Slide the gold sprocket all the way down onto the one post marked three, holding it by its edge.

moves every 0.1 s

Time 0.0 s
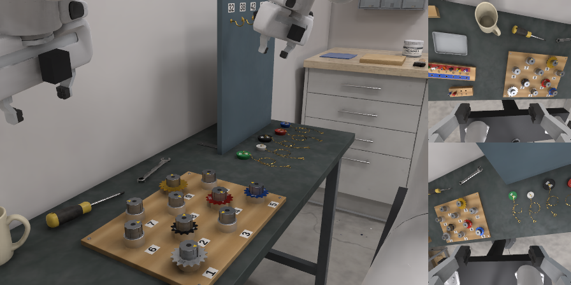C521 R540540514465594502570524567080e655467450 L437540389493598519543486589080e534466308

hold
R496501497501502500500
R489503492502505500500
R478507485501509501500
R466512477500514502500
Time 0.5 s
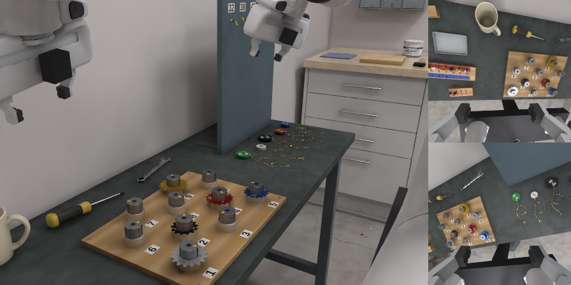C521 R533542509465593507577524560080e652467449 L437540389493598519543486589080e534466308

R457517470498518504500
R452520466496520506500
R451524465493522506500
R450528464490522506500
R451532465489521506500
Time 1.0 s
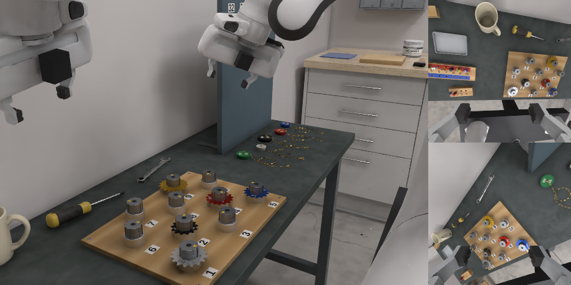C521 R506555490461591511591537520080e631465453 L437540389493598519543486589080e535466308

R453535466488521506500
R455538468487521504500
R458541470486521501500
R462546472487522496500
R467549475488522491500
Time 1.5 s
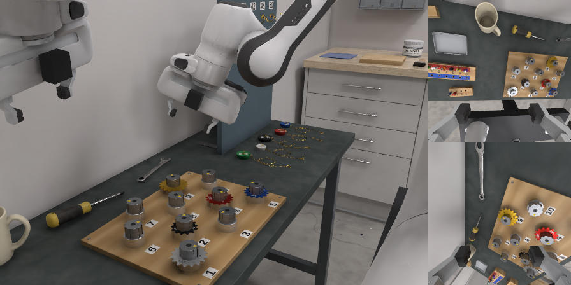C521 R485575475464593505590537476080e603472464 L437540389493598519543486589080e535466308

R474549480490521487500
R481548485492521485500
R488544490495518485500
R494538495497514485500
R497527498498510488500
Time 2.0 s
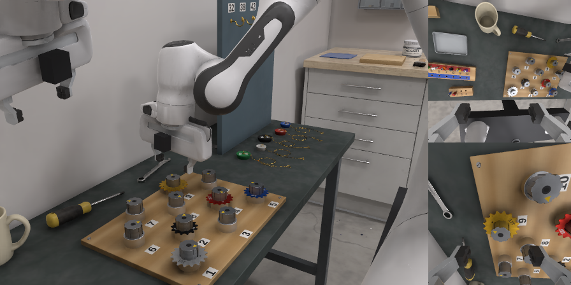C521 R475601467495600500579504439080e580488467 L437540389493598519543486589080e535466308

R499518499499506492500
R500509500
R501503501500500499500
hold
R500500500
hold
